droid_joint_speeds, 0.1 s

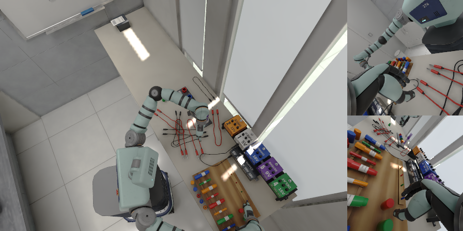R joints 88 59 -42 53 139 -103 -26, 677 -291 92, 0 1 -100, 31 95 1, 35, tips 13 16 105, 18 63 105, 3 63 105. L joints 135 77 -110 95 -51 83 80, 519 185 162, 0 0 -100, 25 97 0, 21, tips 13 -23 104, 18 -56 105, 3 -56 105. Torso joints 110. Base. Camera 385 -283 1509, 0 43 -90, 98 -18 -8

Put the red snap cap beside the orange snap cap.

[0.01, -0.02, 0.00, -0.05, -0.01, 0.00, -0.02, 0.57, 0.000, 0.000, 0.000, 0.000, 0.000, 0.000, 0.000, 0.000, 0.000, 0.00, 0.00, 0.00, 0.00, 0.00, 0.00, 0.00, 0.74, 0.000, 0.000, 0.000, 0.000, 0.000, 0.000, 0.000, 0.000, 0.000, 0.000, 0.000, 0.000, 0.00]
